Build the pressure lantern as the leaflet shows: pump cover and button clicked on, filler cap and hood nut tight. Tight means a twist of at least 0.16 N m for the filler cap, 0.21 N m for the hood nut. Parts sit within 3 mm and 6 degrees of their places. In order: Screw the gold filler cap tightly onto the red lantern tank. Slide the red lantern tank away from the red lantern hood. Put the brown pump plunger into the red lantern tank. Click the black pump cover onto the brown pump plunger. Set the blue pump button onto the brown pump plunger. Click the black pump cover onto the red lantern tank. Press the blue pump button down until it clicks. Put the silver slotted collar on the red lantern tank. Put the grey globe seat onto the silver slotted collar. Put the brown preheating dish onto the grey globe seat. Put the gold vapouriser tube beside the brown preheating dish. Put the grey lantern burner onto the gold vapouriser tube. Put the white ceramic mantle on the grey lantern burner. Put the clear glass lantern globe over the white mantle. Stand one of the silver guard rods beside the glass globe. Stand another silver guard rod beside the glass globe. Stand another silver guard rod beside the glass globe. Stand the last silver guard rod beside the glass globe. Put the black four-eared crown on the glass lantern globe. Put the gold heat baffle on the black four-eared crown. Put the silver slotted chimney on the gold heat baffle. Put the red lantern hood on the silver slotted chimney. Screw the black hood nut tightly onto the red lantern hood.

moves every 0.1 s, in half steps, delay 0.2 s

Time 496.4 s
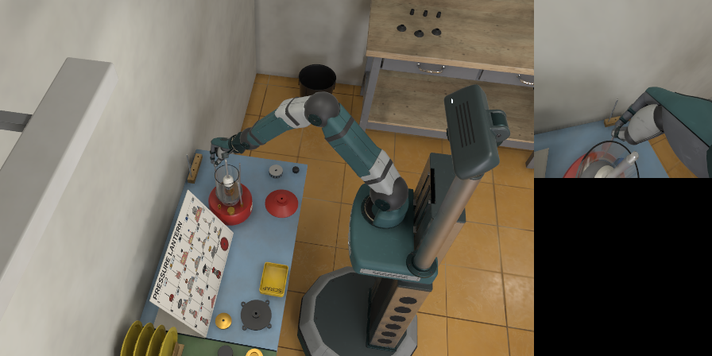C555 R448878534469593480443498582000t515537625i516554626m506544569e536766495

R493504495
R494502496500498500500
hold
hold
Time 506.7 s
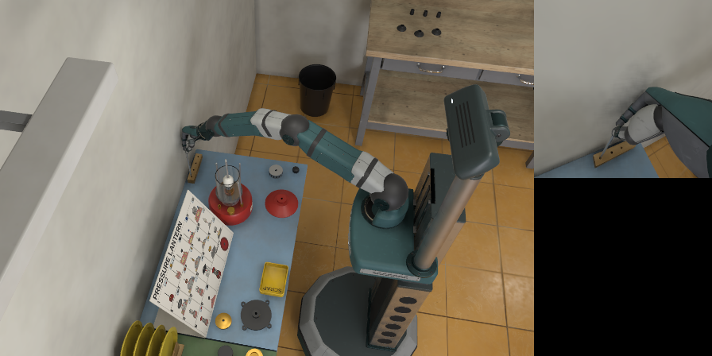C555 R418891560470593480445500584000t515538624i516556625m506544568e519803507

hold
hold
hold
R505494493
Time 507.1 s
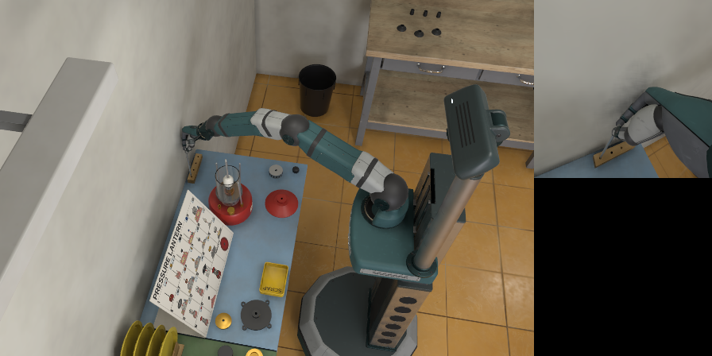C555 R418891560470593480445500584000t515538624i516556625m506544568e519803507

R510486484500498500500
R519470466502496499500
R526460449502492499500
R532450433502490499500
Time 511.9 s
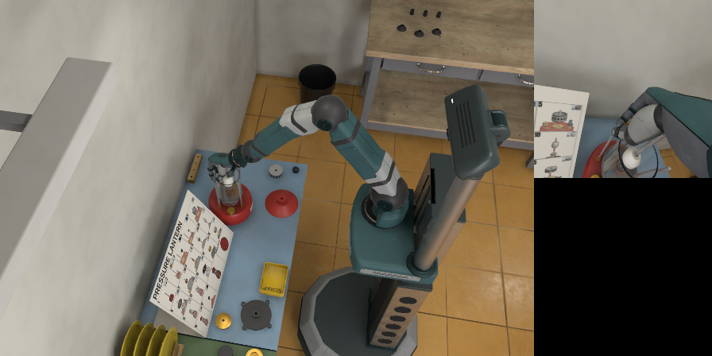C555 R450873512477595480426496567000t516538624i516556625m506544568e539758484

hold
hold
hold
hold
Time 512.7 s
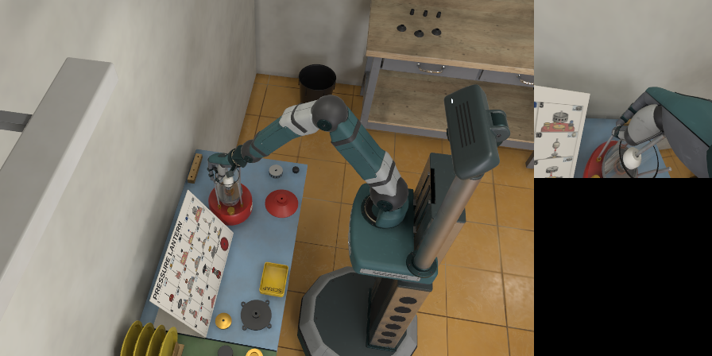C555 R450873511477595480426496567000t516538624i516556625m506544568e539758484

R500516504
R499514503500500500500
R501512502
R501510502
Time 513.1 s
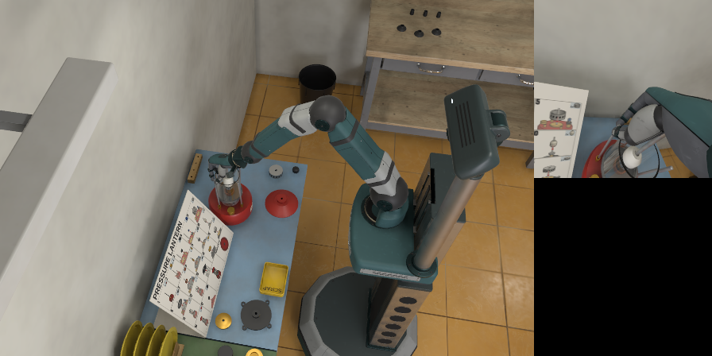C555 R450875512477595480426496567000t516538624i516556625m506544568e538760485

R502508499
R500506500
hold
hold
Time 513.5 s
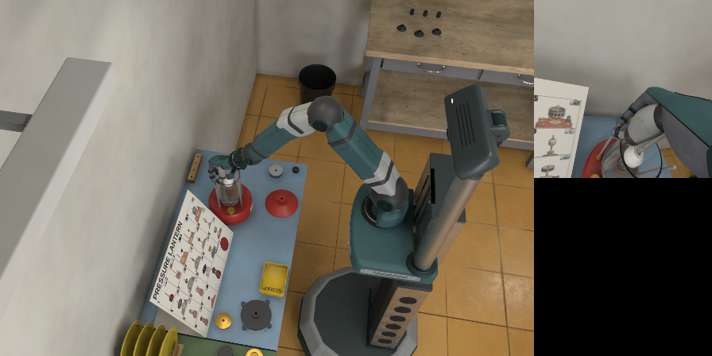C555 R450878513477595481426496568000t516538624i516556625m506544568e537761486

hold
hold
hold
hold
R500504500
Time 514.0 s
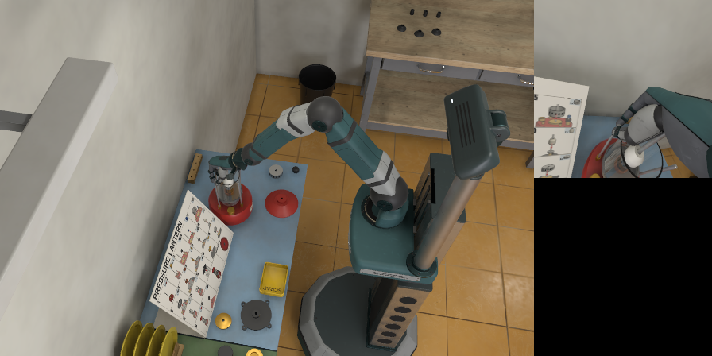C555 R450878513477595481426496567000t516538624i516556625m506544568e537761486

R500508500
R498508496
R496506496
R493504495
R494502496
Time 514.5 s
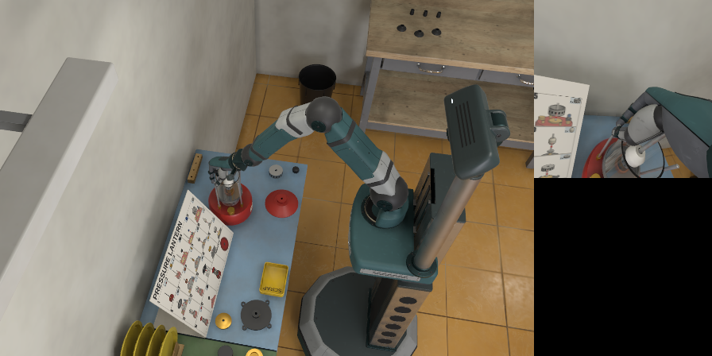C555 R450879512477595480426496567000t516538624i516556625m506544568e536762486

R496500497500500500500
hold
hold
hold
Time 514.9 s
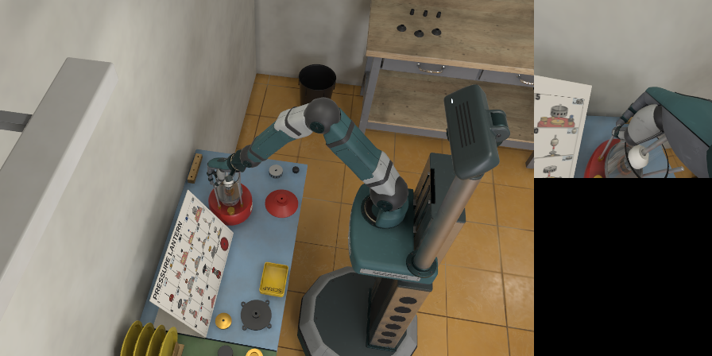C555 R449880512477595480426496567000t516538624i516556625m506544568e535762486

hold
hold
R500500500
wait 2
R501502502501498497500
R502502504504494494500
R505504506506490490500
R506504508508488489500
R506506508508488489500
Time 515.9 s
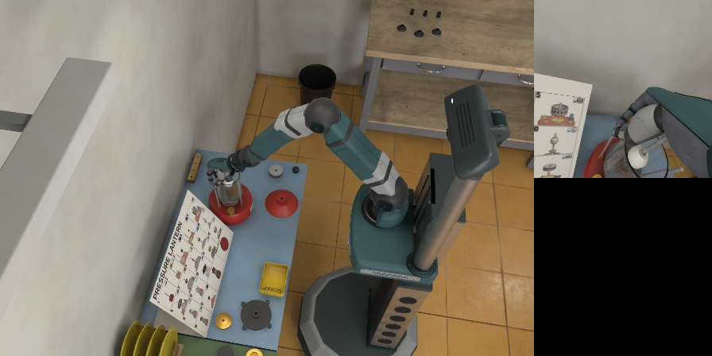C555 R449880512479596481425497566000t516538624i516556625m506544568e535763486

R504506507506490490500
R498504505
R494502505
hold
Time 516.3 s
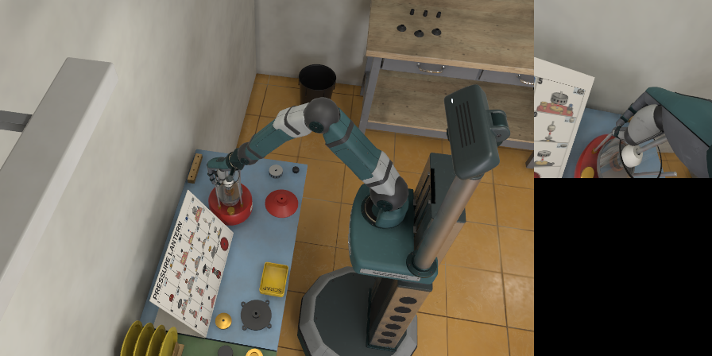C555 R451881514488598484420500560000t516538624i516556625m506544568e535763486

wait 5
Rt500502500i500498500
R500498500t500499500i500499500
R500496500t500498500i500502500
Rt500496500i499504500
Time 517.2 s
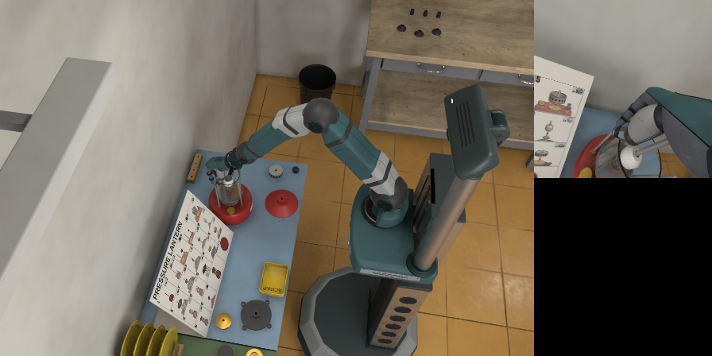C555 R450882514489598485419500559000t516538624i516556625m506544568e534764487

R500498500
R500496500m500500501
R500490500t500498500i500502500m500499503
R501482502m500499504
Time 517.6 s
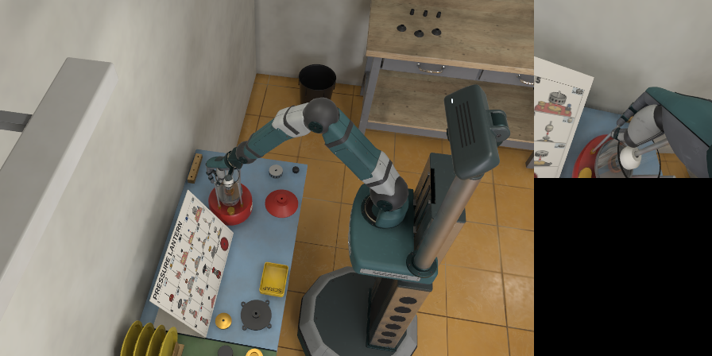C555 R450881514489598485419500559002t515535624i516559626m506544568e534763487

R506476504
R513474509500502500500t500499500i500501500m500500502
R521482512500504500500m500500502
R522490514500504500500
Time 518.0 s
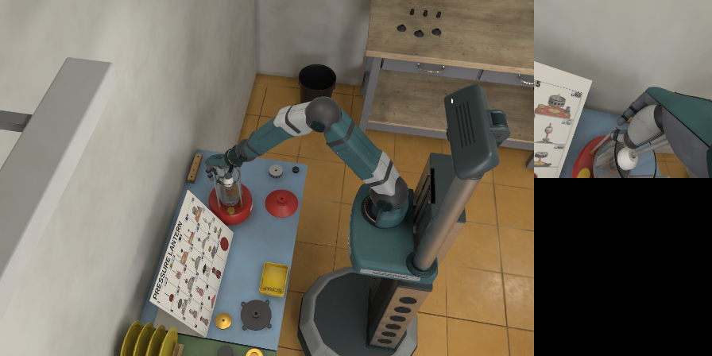C555 R450878515489598485419500559004t515533624i516560626m506543572e536762486

R515498508
hold
hold
hold
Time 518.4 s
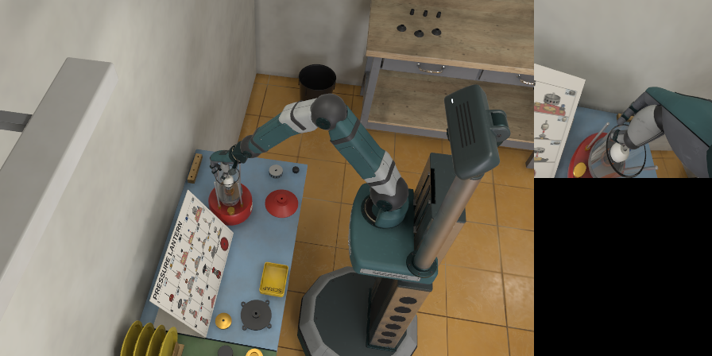C555 R454875517488598485421500561005t515532624i516561626m506543574e539759486

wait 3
R502494490501498497500
R505488478501492497500
R510484453504484496500
R515484430507476496500
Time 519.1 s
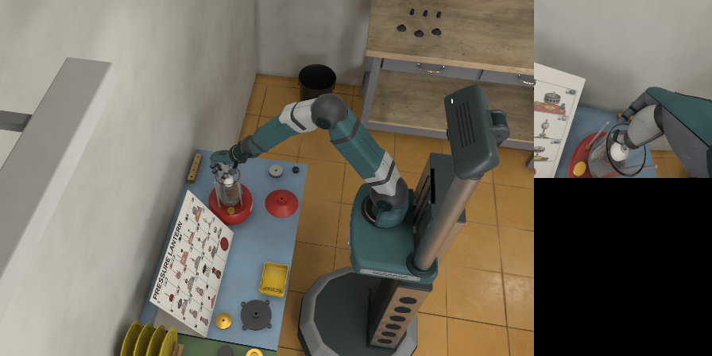C555 R454875516489598485420500560005t515532624i516561626m506543574e540759486

R520492410509470496500
R525504396510466493500
R529522392510466493500
R530536394509466496500
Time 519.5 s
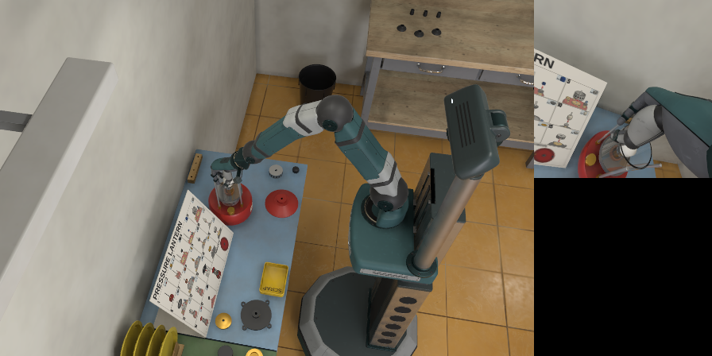C555 R457873504493599489412500548005t515532624i516561626m506543574e543755480

R530550398507468496500
R529558401505470497500
R530564403505470497500
R531566404506470499500
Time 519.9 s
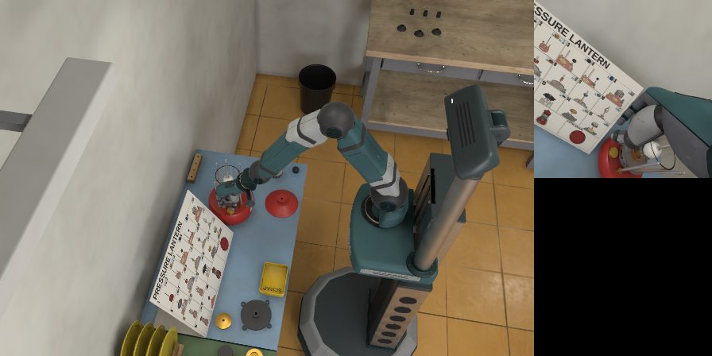C555 R464879484499600495403500526005t515532624i516561626m506543574e542754473

R530566407506470499500
R529568410504472500500
R529568410504472500500
R530568407504470500500
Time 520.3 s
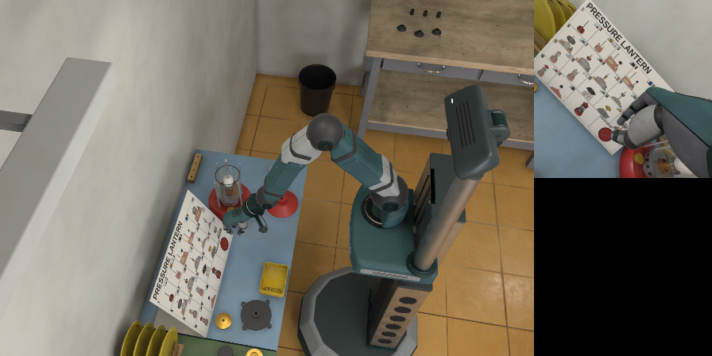C555 R470892465501600500400501505005t515532624i516561626m506543574e535759467

R529568405505468502500
R529566405505468502500
R529564405505468502500
R528562404505466502500
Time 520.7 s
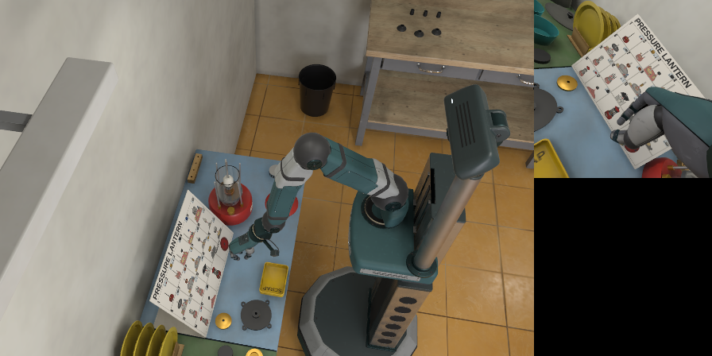C555 R476906448500600504401501483005t515532624i516561626m506543574e526768457

R527562402504466504500
R527560402504466504500
R526556412504468504500
R523548424506472504500
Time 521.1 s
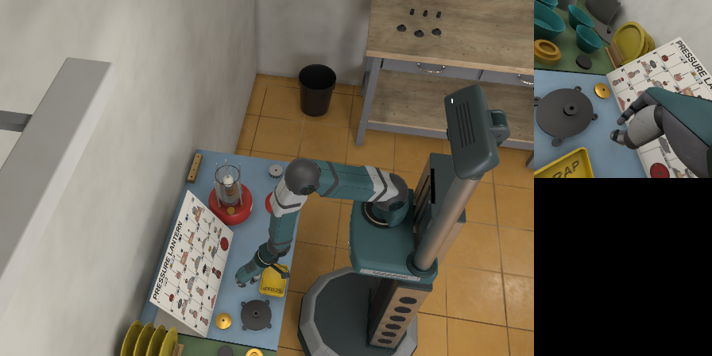C555 R481919429497600508408500461005t515532624i516561626m506543574e520779444

R516534447504480503500
R511520468504486503500
R506508486
hold
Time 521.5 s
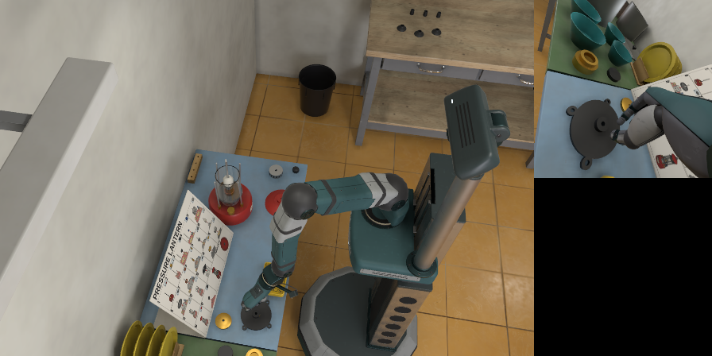C555 R485929415493599511417500444005t515532624i516561626m506543574e519789432

R501500497
hold
hold
hold
hold
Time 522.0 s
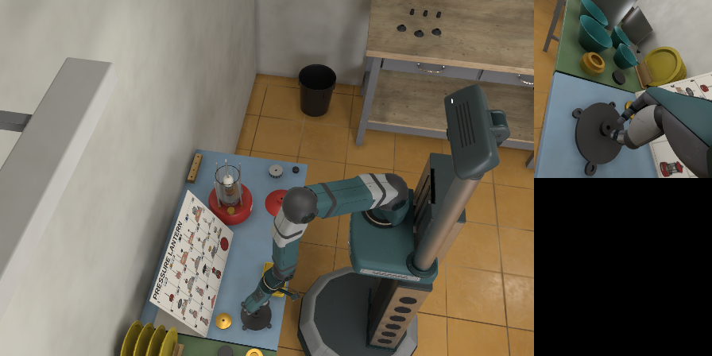C555 R486931413492599511419500441005t515532624i516561626m506543574e519790431

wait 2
R503504496500500500500t500491500i500509500
R508512494500498500500
R508520494t500492500i499508500
R506524495500498500500
R503520496
R502514499
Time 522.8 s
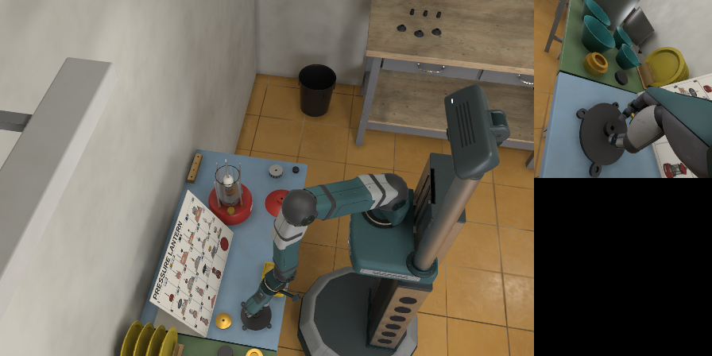C555 R487933412492599511420500440017t515524624i516569626m506543574e519792430

R500506500
hold
R500502500
hold
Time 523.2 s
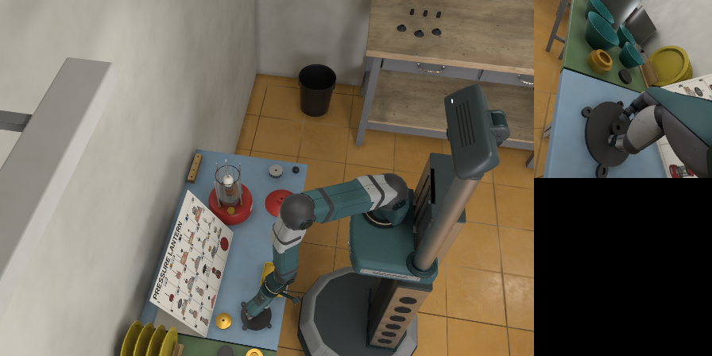C555 R487936411492599511420500440018t515523624i515570626m506543574e518795429

Rt500506500i500494500
hold
Ri500494500
Rt500499500i501493500
Rt500499500i501493500
Rt500504499i501494498
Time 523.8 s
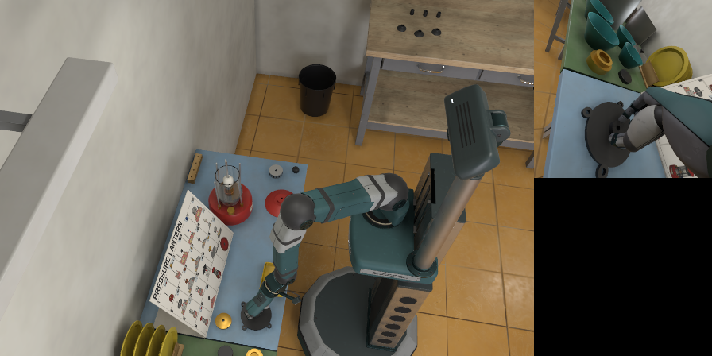C555 R487936411491599511420500440013t515527625i515566626m506543574e518795429

R503502501t501512497i502490496m500500498
R503500501t501518495i502486495m500500497
Rt501518495i502485495
R500496500m500500497
Rm500500497
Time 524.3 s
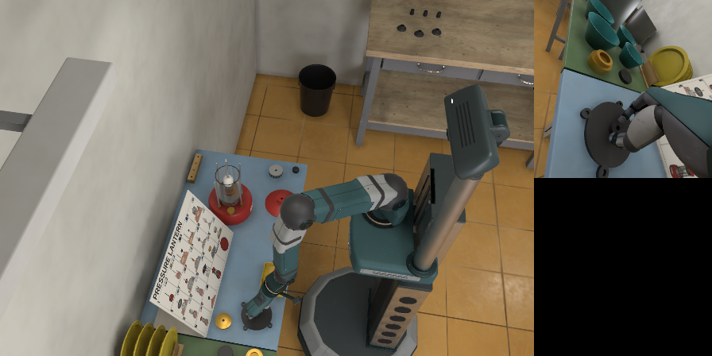C555 R487936411492599511420500440011t515527624i515563625m506543572e518795429

R498494501t502516496m500500497
R498494501
R500490500m500500497
R500486500
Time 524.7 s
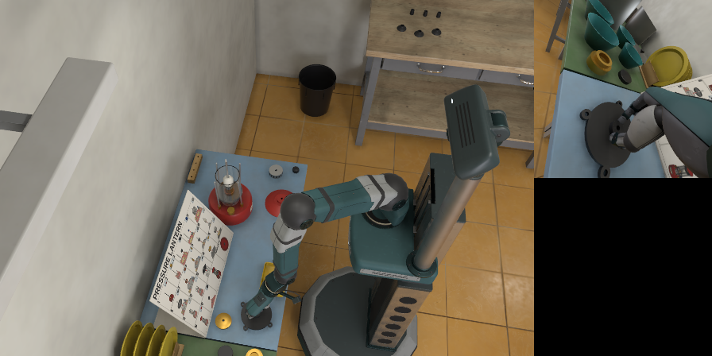C555 R487935411492599511420500440011t515528624i515563625m507543568e518795429

R500480500
R501478502m500500497
R501484502
R500492500
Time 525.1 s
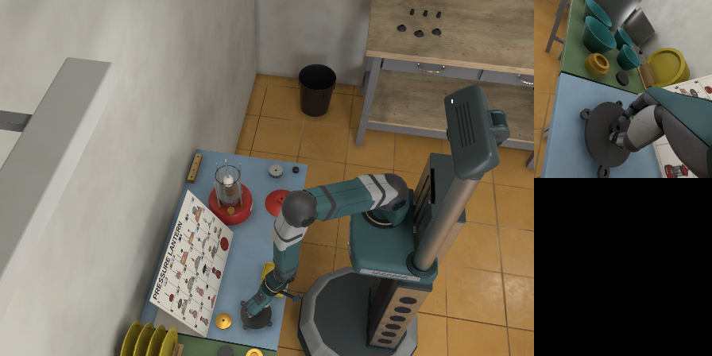C555 R487932411492599511420500440011t515528624i515563625m507544566e519792429

Rm500501499
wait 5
R500488504
R499476512500502500500
R499460530500508500500
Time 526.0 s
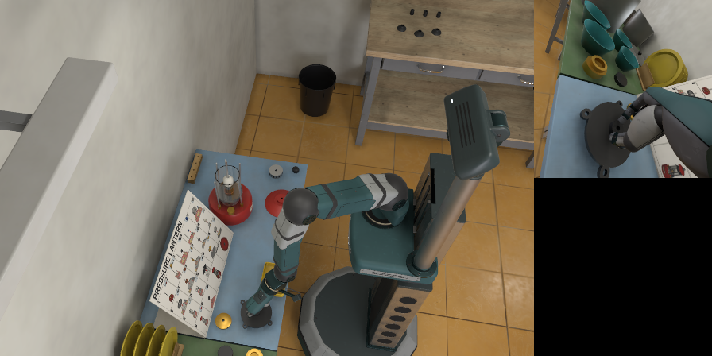C555 R487930411492599511420500440011t515528624i515563625m507544563e520790430

R499450552500512500500
R497440571500516500500
R497436584500520500500
R497436593500522500500
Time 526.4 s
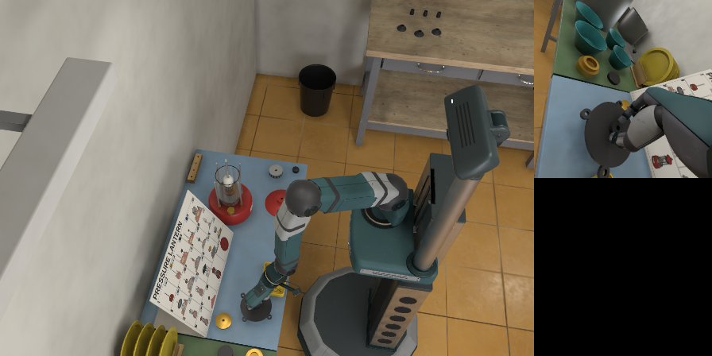C555 R487923417492599511417500444011t515528624i515563625m507544563e521783434

R496438596500524500500
R497438597500524500500
R498440599502526499500
R499440601502526499500
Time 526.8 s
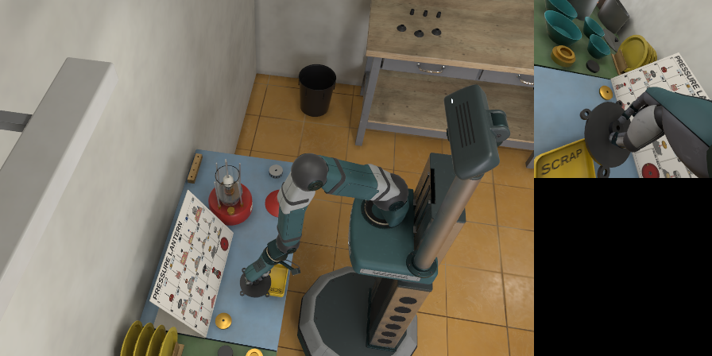C555 R486911434494599512410500457011t515528624i515563625m507544563e526771447

R500440600502526499500
R503438601502526499500
R505438600502526499500
R505438600502526499500
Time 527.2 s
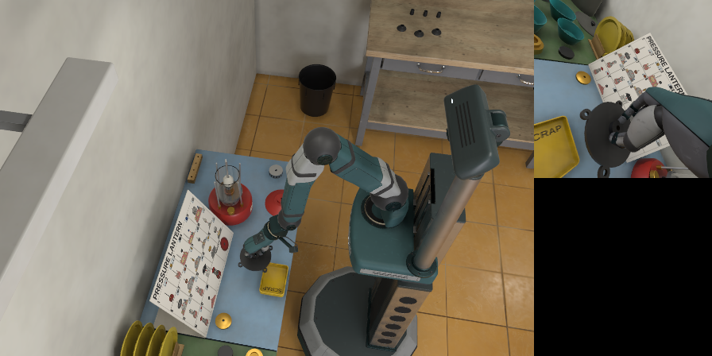C555 R487898453496599513404500473011t515528624i515563625m507544563e534760459

R507440599502526499500
R507438599500526500500
R508438601500526500500
R508438601502526499500
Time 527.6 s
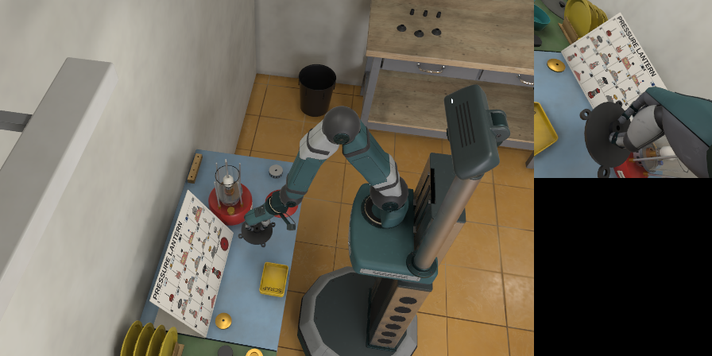C555 R488886472499599513400500491011t515528624i515563625m507544563e547751468

R506438602502526499500
R502438604502526499500
R499440603502524499500
R496442605502524499500
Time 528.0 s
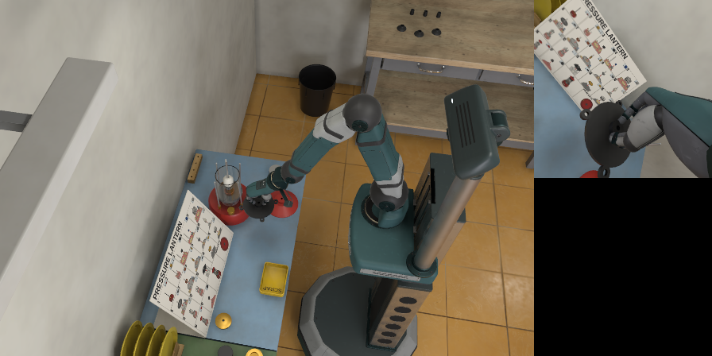C555 R489874491502599513400500510011t515528624i515563625m507544563e560745473

R491442605503522501500
R486442603502520499500
R480444599502518499500
R469452587500514500500
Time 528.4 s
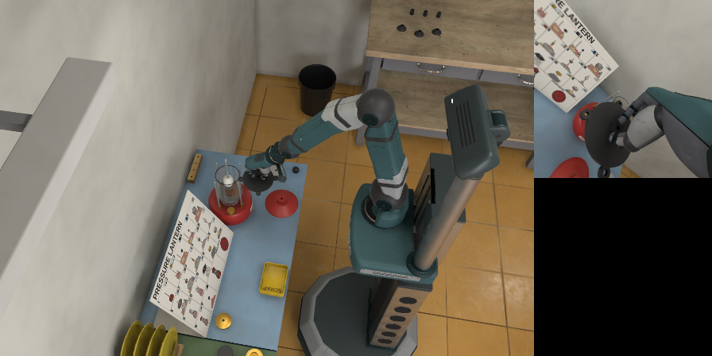C555 R488862510504599513403500526011t515528624i515563625m507544563e567743475

R460464569501508502500
R462480541
R470492517t503516495
R484498503500498500500
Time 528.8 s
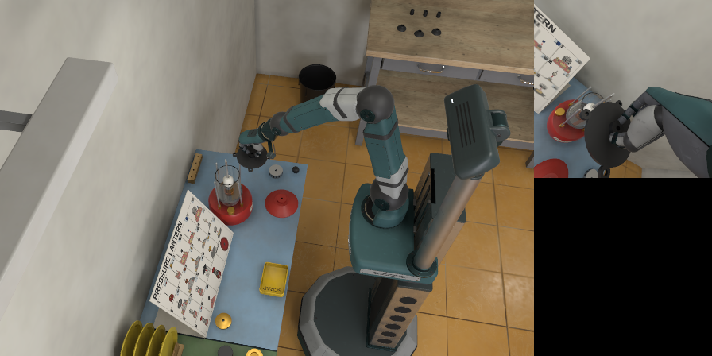C555 R482852527505599513407500535011t515528624i515563625m507544563e566744478

hold
hold
hold
hold
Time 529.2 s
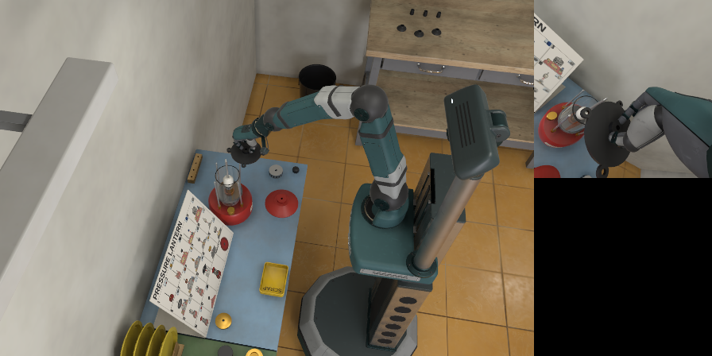C555 R478852529505599513406500535011t517528624i515563625m507544563e564745480

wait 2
R489500496500498500500
R475502494500496500500
R459506489500494500500
R446510486500492500500
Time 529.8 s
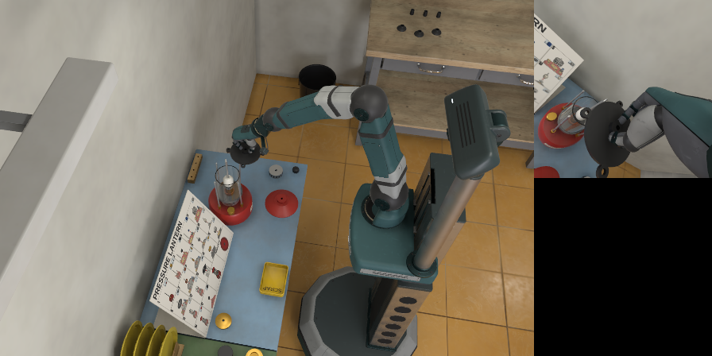C555 R477851529505599513406500534011t517528624i515563625m507544563e563745480

R440508483500490500500
R443508484501492502500
R453506485501494502500t500516496
R465506488500496500500
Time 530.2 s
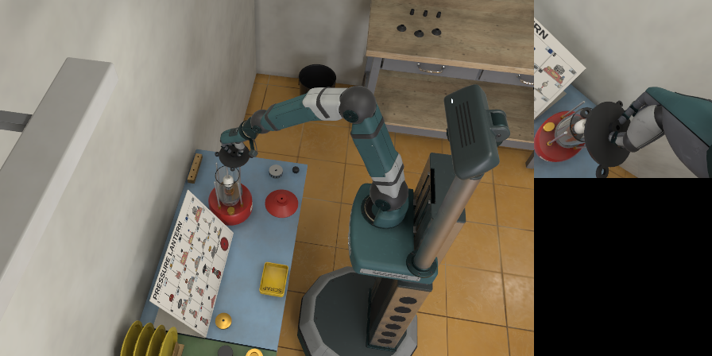C555 R466853526505599513404501529011t517528624i515564625m507544563e557748482

R481506494
R494510496
R499512498501500502500
R499514498
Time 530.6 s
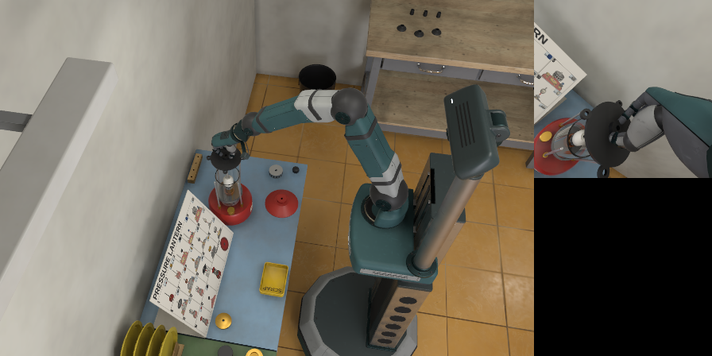C555 R460855525504599513404501526011t516528624i515563625m507544563e552750483

R500518500
R500522500498504501500
R501520502494512505500
R501516502489518510500
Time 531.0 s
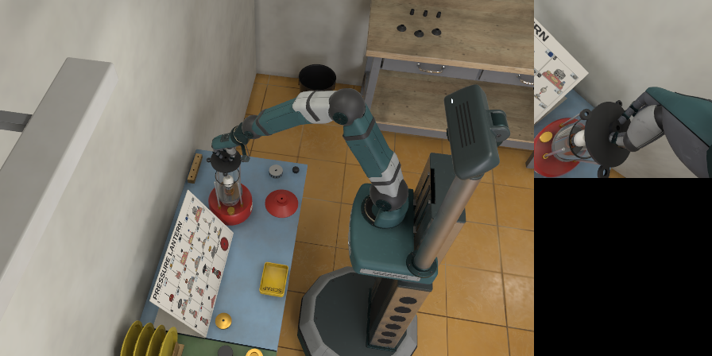C555 R460858524504599513404500526011t515528624i515563625m507544563e550751483

R504514503486524512500
R504514503484528512500
R504514504482530513500
R504516504482530513500
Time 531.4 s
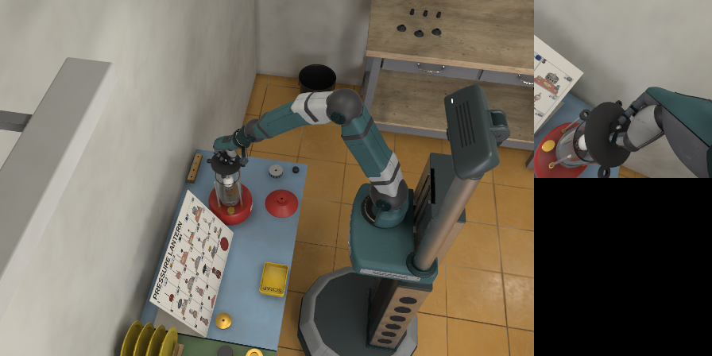C555 R460862525498600505408496540011t515528624i515563625m507544563e549752484

R504516504482530513500
R504516504481530516500
R506514504481530516500
R505516502481528516500
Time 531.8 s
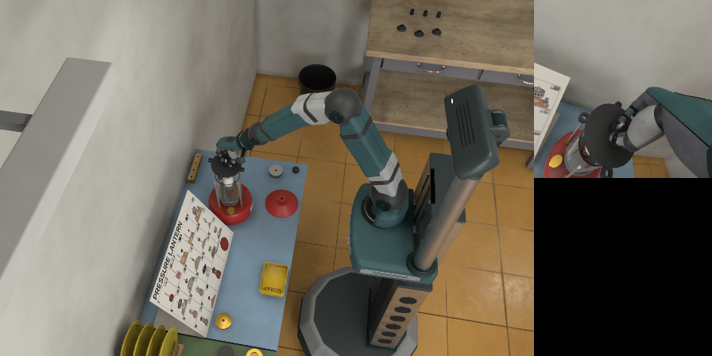C555 R460865525488599493419495559011t515528624i515564625m507544563e548753486

R505516502480528514500
R505518502480528514500
R505518502481528516500
R505518502483526515500
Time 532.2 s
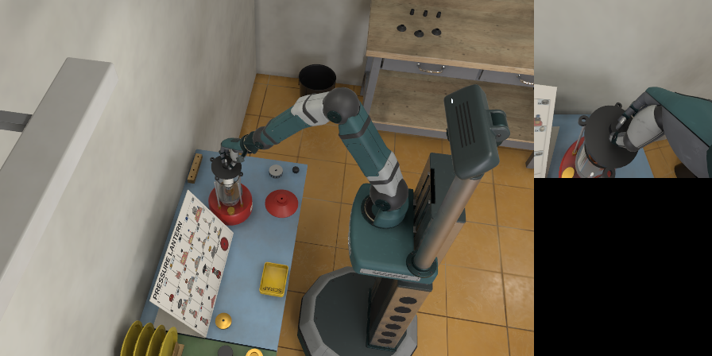C555 R461868525475595484434496575011t515528624i515564625m507544563e547754487

R505516502486520512500
R504516503488514508500
R503518501494508505500
R503520501
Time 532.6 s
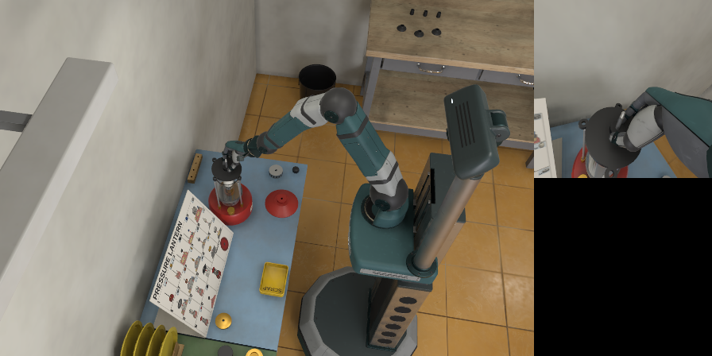C555 R461871525463590478447499585011t515528624i515564625m507544563e546755488

hold
hold
hold
R500500500
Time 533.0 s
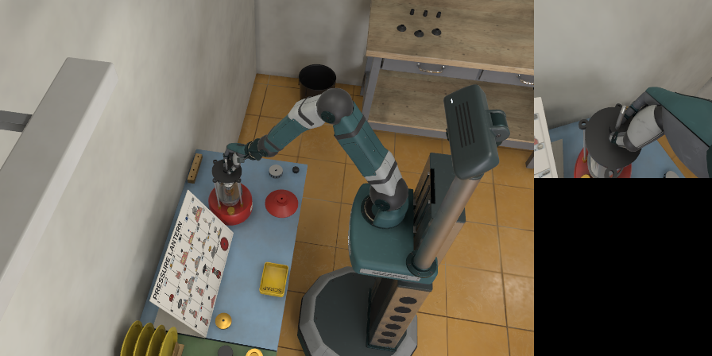C555 R461874525461589477449500586011t516528624i515564625m507544563e544757490

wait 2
R502500499498502501500
R502500499497504504500
R503500501498506505500
R503500501496506506500
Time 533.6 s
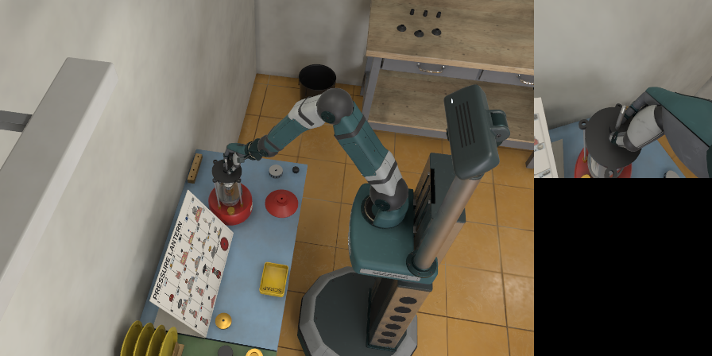C555 R461874525460589477450500587011t516528624i515564625m507544563e544757490

R503500501495508509500
R504500500495510512500
R504500500495510512500
R502500499495508509500
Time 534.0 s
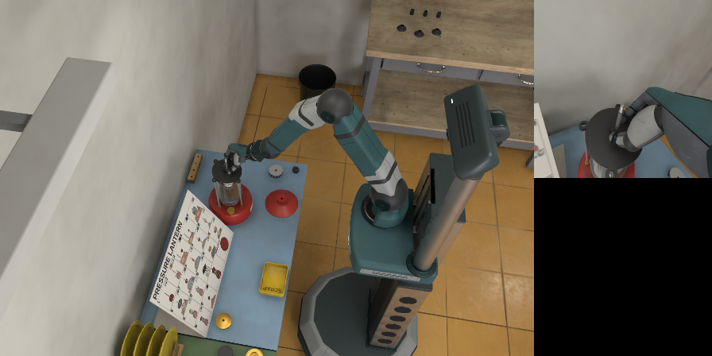C555 R461874525455586477454500589011t516528624i515564625m507544563e544757490

R502500499496506506500
R502500499498504505500
R500500500499502503500
R500500500499500498500
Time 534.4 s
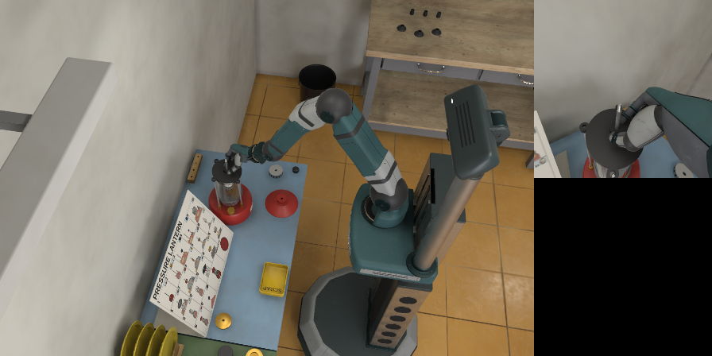C555 R461874525448582477459500591011t516528624i515564625m507544563e543758490

R500498500502496495500
R500498500504494494500
R500498500504494494500
R500500500502496495500
